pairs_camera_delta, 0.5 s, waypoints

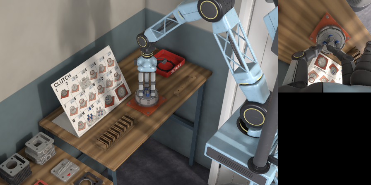R 39 -53 2180, -1 76 65, 0 65 -76, 14, tips 0 -20 176, 30 125 157, 0 18 178, -30 124 158. Base. Camera 1486, 1 -76 -65

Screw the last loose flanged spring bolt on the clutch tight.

position x=+0 y=+5 z=+4 rotation rx=-0.2 ry=-17.2 rz=-14.1 grip=+1 thumb thumb_x=+0 thumb_y=-1 thumb_z=+0 index index_x=+0 index_y=-1 index_z=+0 middle middle_x=+0 middle_y=-1 middle_z=+0 ring ring_x=+0 ring_y=+1 ring_z=-1 | base forward=+0 left=+0 turn_left=+0.0
